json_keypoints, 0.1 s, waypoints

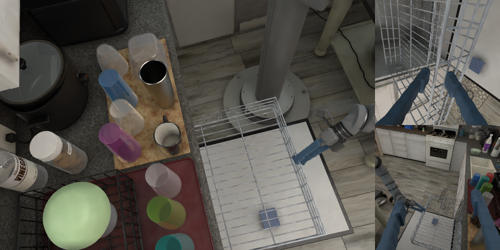R 344 -57 1346, 39 84 -38, 92 -32 24, 124. L 428 365 709, 72 -30 -63, -50 40 -77, 30. Camera 821 348 1834, -20 -33 -92, -64 76 -14
{"right": {"points": [296.8, -157.4, 1391.5, 278.1, -33.6, 1328.9, 410.0, -80.0, 1363.5]}, "left": {"points": [341.3, 401.3, 784.3, 415.1, 375.3, 689.9, 440.2, 355.3, 728.3]}}

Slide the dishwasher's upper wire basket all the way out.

{"right": {"points": [297.0, -158.0, 1391.5, 278.5, -34.2, 1328.9, 410.3, -80.8, 1363.5]}, "left": {"points": [342.6, 400.9, 784.3, 416.1, 375.1, 689.7, 441.5, 355.5, 728.1]}}
